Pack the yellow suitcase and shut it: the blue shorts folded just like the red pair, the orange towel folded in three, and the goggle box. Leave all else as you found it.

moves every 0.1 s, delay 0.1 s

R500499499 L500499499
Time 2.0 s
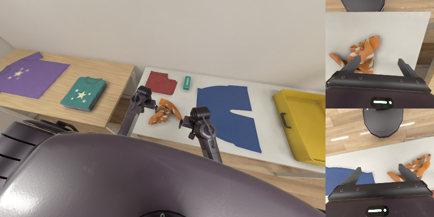C560 R540661304500600500404500529110e555622216 L473677346500600500404500529110e449622259 E517561

B501498500
B505493501
R501500499 B509486502
B514479503
B518473504
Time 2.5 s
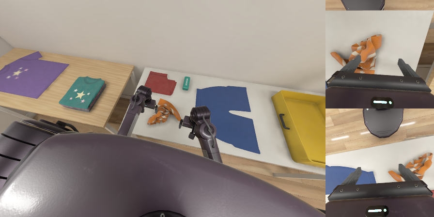C560 R541661304501600500404501529110e557622216 L474677347500600500404500529110e450622260 E517561

B523467504
B526461505
B529456506
B532453506
B534450507
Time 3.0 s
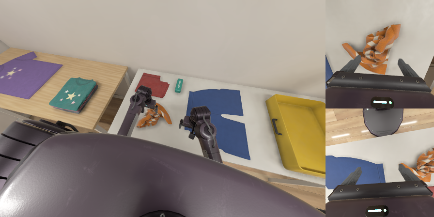C560 R541661304500600500404500529110e556622216 L473677347500600500404500529110e449622260 E517561

B536446507
B538444507
B539443508
B538443508
B538444508
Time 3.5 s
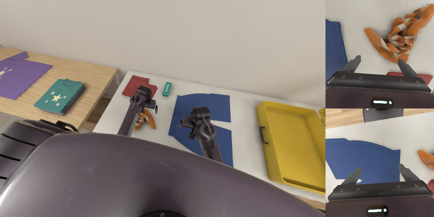C561 R540661304500600500404500529110e555622216 L472677346500600500404500529110e448622259 E517561

B537445507
B536447507
B534450507
B531454506
B528458505
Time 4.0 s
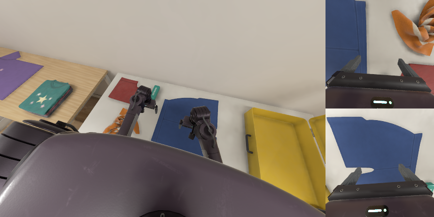C561 R540661303500600500404500529110e554622215 L472677346500600500404500529110e448622259 E517561

B525463505
B521469505
B517475504
B512481502
B508488501
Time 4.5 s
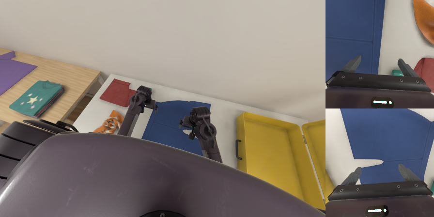C561 R540661303500600500404500529110e554622215 L472677346500600500404500529110e447622258 E517561

B504495501
hold
hold
hold
hold
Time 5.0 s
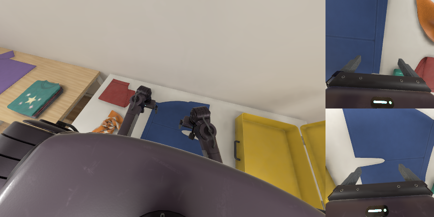C560 R540661304500600500404500529110e556622216 L473677346500600500404500529110e449622259 E517561

hold
hold
hold
hold
E499500
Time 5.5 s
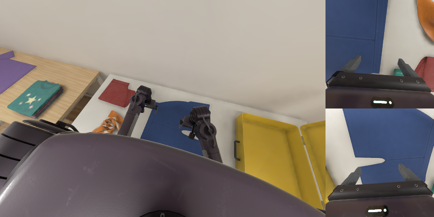C560 R540661304500600500404500529110e555622216 L473677346500600500404500529110e449622259 E517561

E487501
E463503
E441505
E435506
E451504
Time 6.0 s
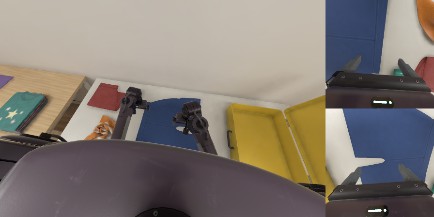C561 R525661311500600500400500509110e558621228 L450677339500600500400500509110e445621249 E505562

hold
hold
hold
hold
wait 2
R502498504 L501497501
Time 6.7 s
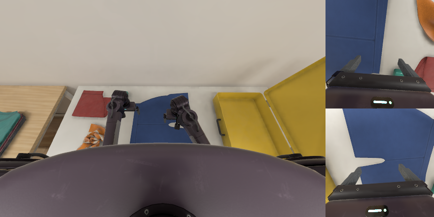C562 R518661313500600500400500499110e558621233 L441677334500600500400500500110e444621244 E500562

R504497509 L501495503501500500500
R503498506 L501496503
R501499501e493500500
R501499499501500500495e491500498 L501499499500500500495
R503497506e494500504 L501496501
